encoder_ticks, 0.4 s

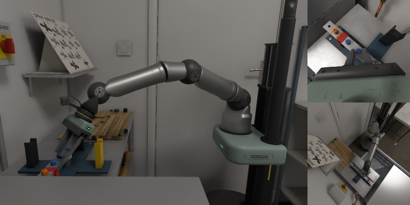R joints -36 61 -19 47 33 39 145, 766 419 88, 48 37 -79, 70 -70 10, 24. Torso joints 348. Base. Camera 478 1070 403, -1 -97 -23, -100 1 1
1638,2746,1828,2580,2424,2488,3702,24,348,0,0,2048

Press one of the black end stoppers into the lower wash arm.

1634,2718,1822,2590,2418,2506,3708,24,348,0,0,2048
